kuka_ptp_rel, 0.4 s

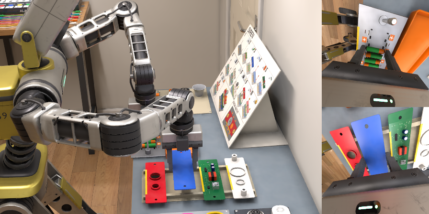R joints 103 43 -107 105 -83 80 -26, 434 -175 59, 0 0 -100, 100 -6 0, 57. L joints 108 28 -117 119 -85 67 -8, 349 85 24, 0 0 -100, 100 -6 0, 57. Torso joints 372. Base. Camera 306 -1413 912, 5 88 -47, 100 -8 -5

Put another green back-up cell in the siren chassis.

R: GRIP(50.8)
L: PTP_REL {A1 1.37, A2 0.52, A3 1.25, A4 0.32, A5 1.88, A6 1.31, A7 -0.39}
L: GRIP(56.8)
